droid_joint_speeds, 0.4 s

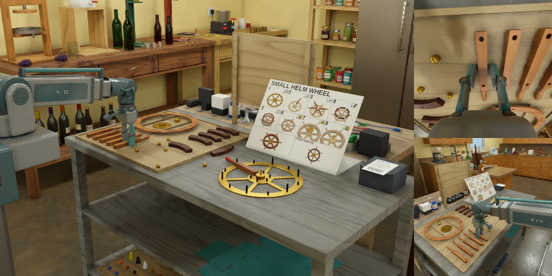R joints -7 81 28 28 0 -81 7, 555 59 27, 0 0 -100, 0 100 0, 30. Torso joints 606. Camera -557 -1486 703, 67 66 -33, 70 -72 0

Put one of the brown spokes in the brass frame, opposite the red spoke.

[-0.01, 0.00, -0.001, -0.001, -0.02, 0.02, 0.01, 0.89, 0.000]
